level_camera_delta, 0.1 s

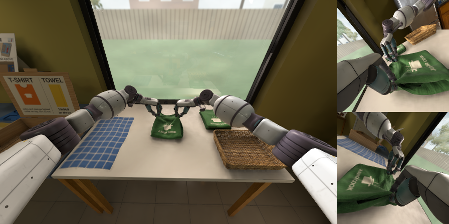R 73 501 676, -29 95 12, -88 -32 36, 0, tips 19 46 154, 28 65 155, 6 62 154. L -84 504 694, 31 95 4, -94 31 -14, 0, tips 21 -45 154, 29 -64 155, 6 -63 153. Base. Head 0 35. Camera 581, 0 57 82, 100 0 0

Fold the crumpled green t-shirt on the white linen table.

R500497499501500500500t505529489i501482493m501491496 L500497499501500500500t503470488i500521491m500506497 B500500500
